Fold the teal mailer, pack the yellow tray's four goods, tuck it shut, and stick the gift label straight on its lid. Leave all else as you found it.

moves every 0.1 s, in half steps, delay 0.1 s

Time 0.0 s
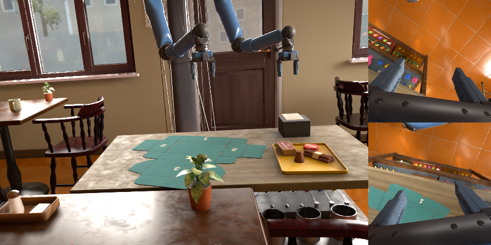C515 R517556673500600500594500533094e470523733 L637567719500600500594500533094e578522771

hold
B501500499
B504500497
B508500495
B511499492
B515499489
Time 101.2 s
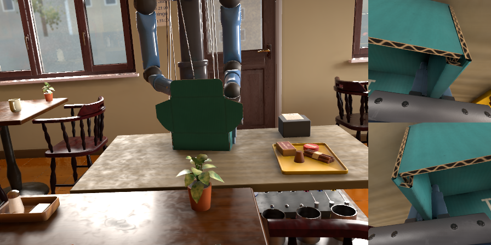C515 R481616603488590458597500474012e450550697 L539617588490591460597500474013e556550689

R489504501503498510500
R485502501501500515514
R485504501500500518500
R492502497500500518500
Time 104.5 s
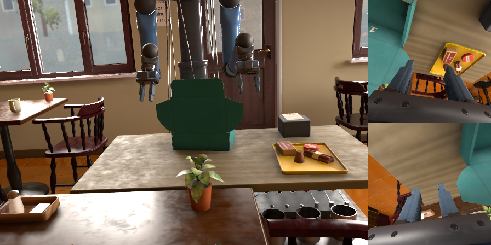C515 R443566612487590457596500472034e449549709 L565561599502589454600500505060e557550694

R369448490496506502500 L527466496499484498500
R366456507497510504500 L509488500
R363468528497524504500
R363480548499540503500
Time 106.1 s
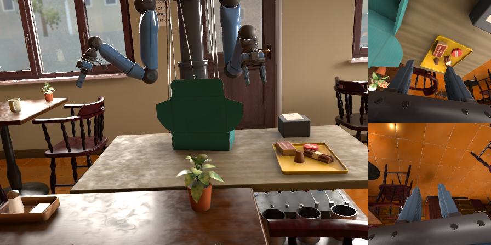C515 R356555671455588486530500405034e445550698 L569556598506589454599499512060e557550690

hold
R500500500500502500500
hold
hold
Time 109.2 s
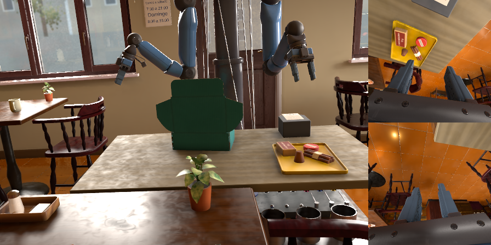C515 R407556671455588487529500404034e496550697 L619556597506588454599500512060e609550689

B500500500
R500506500e500506500 L500506500e500506500
R496522500e500520500 L496518500e500520500
R496536500e500534500 L496534500e500534500
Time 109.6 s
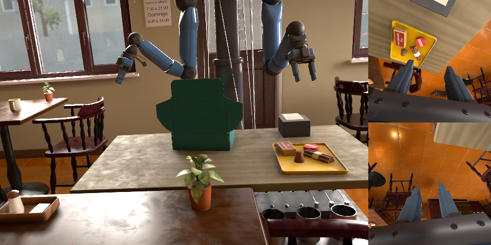C515 R408556671455588487529500404034e497552697 L620557597506588454599500512060e609552690

R500546500e504540500 L500546500e500540504
R503548501e507540501 L503548501e498540505
R503544501e505540502 L503544501e500540504
R502538499e500540500 L502540499e500540500
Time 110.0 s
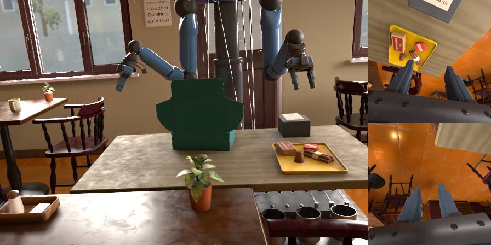C515 R407567671455588487529500404034e498561697 L620567597506589454599500512060e608561691

R500538500e500540500 L500538500e500540500
R498538501e500540500 L498538501e500540500
R500540500e500540500 L500538500e500540500
R500536500e497540499 L500536500e501540497
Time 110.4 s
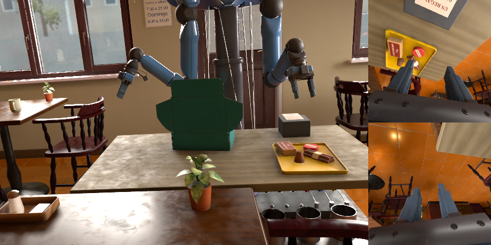C515 R407575671455588487529500404034e498570697 L620576597506588454599500512060e608570691

R500526500e492540497 L500528500e500540491
R500512500e492524497 L500512500e500524491
R500502500
hold
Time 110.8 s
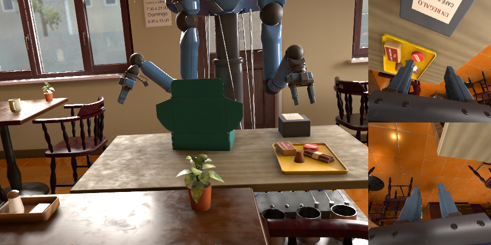C515 R408580671455588487529500404034e496575697 L620581597506588454599500512060e609575689

hold
hold
L486510480504502500500
L468522457512504501500
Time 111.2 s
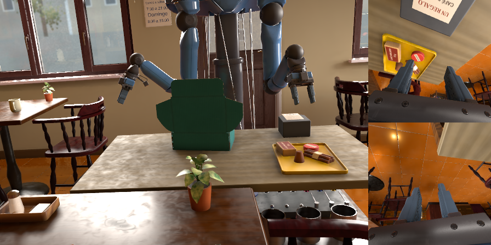C515 R408580671455588487529500404034e496575697 L620581597506589454599500512060e609575688

L451530435517506503500
L440536420520508504500
L433538417521508503500
L434538418521508503500
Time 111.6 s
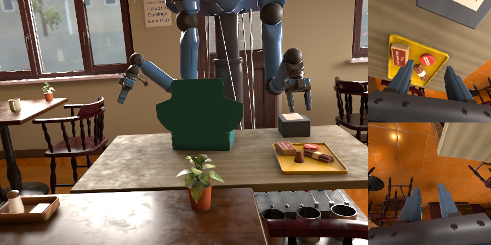C515 R408580671455588487529500404034e496575697 L608588582502594466600501507060e608572668

L434540418523508502500
L438540421525506501500
L449534436522502500500
L464526453520500499500
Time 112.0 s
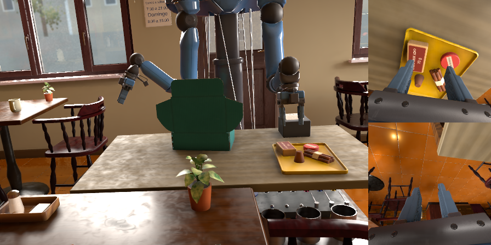C515 R407580671455588487529500404034e497575697 L595597564500599484600500503060e603563647

L482514476
L495504494503500501500
hold
hold
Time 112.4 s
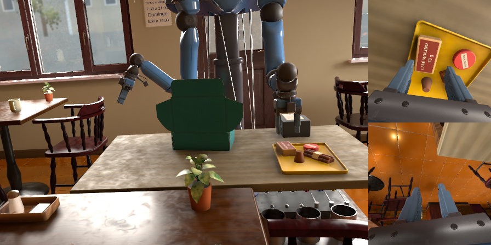C515 R407580671455588487529500404034e496575697 L591600560500600492600500503060e601559642

hold
hold
hold
L502500499
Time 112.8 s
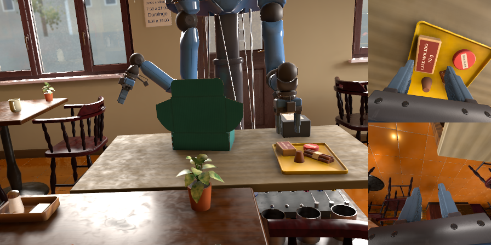C515 R407580671455588487529500404034e497575697 L591600560500600492600500503060e601559642

hold
hold
hold
L497514499
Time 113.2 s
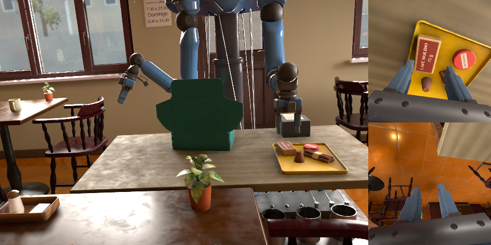C515 R408580671455588487529500404034e497575697 L591600560500600491600500503060e601559642

L493530499
L491548500
L490556498
L493554499
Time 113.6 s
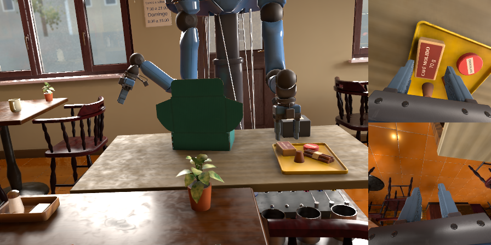C515 R407580671455588487529500404034e497575697 L589610559500600492600500503060e601560643

L499546498
L504528500
L509508500
L509504500
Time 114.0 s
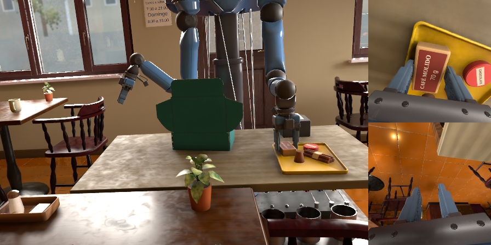C515 R407580671455588487529500404034e497575697 L590616559500600492600500503060e601560643

L507506501
L504510500
L502510499
hold
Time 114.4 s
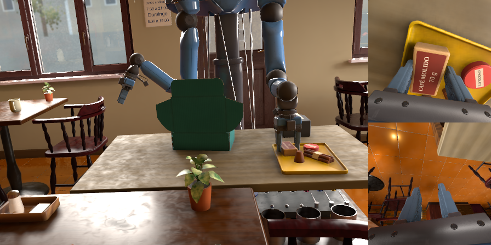C515 R407580671455588487529500404034e497575697 L591618559500600492600500503060e602560643

hold
L501500502499500498497
hold
L500500500500500500500
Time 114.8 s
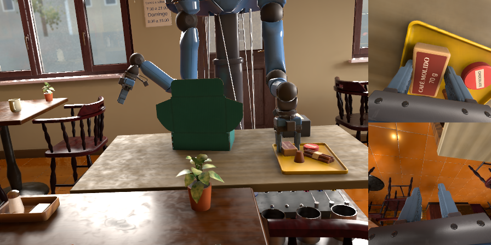C515 R407580671455588487529500404034e497575697 L591618559501600491600499503057e602560643

L500500500500500500497
hold
L500500500500500500497
hold
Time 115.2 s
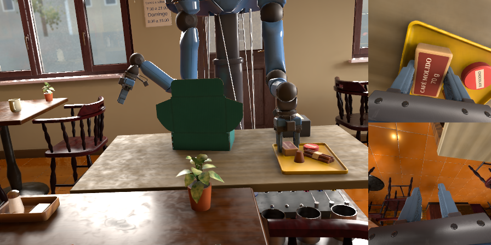C515 R407580671455588487529500404034e497575697 L591618559501600491600500503051e602560643

L500500500500500500497
hold
L500500500500500500497
hold
